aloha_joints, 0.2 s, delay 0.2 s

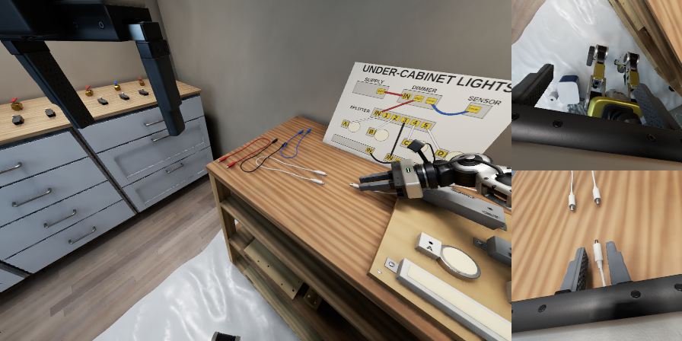R joints 62 59 -71 73 -47 60 -79, 535 -261 26, 25 78 -57, 95 -31 0, 26. L joints -13 136 53 116 -36 94 -124, 285 188 314, 0 0 -100, 0 -100 0, 110. Torso joints 397. Base. Head 8 41. Camera 123 13 398, 75 11 -66, 15 -99 0
[-0.229, 2.376, 0.934, 2.017, -0.626, 1.635, -2.172, 1.00, 1.079, 1.030, -1.238, 1.282, -0.828, 1.039, -1.379, 0.24, 0.397, 0.000, 0.000, 0.000, 0.148, 0.717]

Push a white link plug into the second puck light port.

[-0.229, 2.376, 0.934, 2.017, -0.626, 1.635, -2.173, 1.00, 1.061, 1.015, -1.239, 1.271, -0.829, 1.023, -1.394, 0.24, 0.397, 0.000, 0.000, 0.000, 0.148, 0.717]
